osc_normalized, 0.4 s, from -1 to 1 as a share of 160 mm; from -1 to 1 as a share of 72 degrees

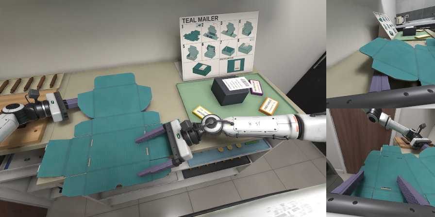R 349 19 860, -2 91 -41, 100 0 -3, 110. L 652 196 873, 40 -87 -29, -91 -42 -1, 0. Base. Head -12 50. Camera 143 -16 1345, 63 -13 -77, -21 -98 0

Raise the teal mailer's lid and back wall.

[0.003, -0.001, -0.003, 0.000, 0.003, 0.001, -0.72, -0.048, -0.025, 0.040, 0.007, 0.005, -0.021, 1.00, 0.000, 0.000, 0.000, 0.000, 0.000]
